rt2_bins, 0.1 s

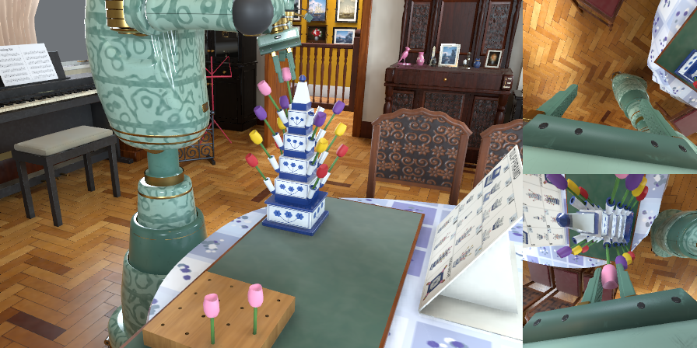R 396 -55 403, 25 -10 -96, -97 -4 -25, 24. L 346 340 422, 0 0 -100, 1 -100 0, 110. Base. Camera 506 -1281 568, -14 93 -34, 99 15 1

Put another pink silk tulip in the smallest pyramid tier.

0 128 127 126 128 128 128 210 128 128 128 128 128 128 0 128 128 128
